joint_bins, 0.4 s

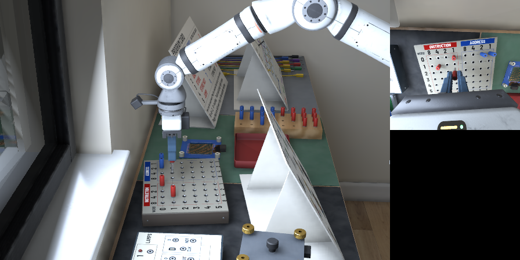R joints 7 56 67 0 56 -8, 739 -81 135, 1 0 -100, 3 -100 0, 12. Torso joints 512. Base. Camera 703 1344 880, -1 -90 -43, -100 2 0

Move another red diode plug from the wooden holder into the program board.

128 139 128 128 117 128 0 128 128 128 128
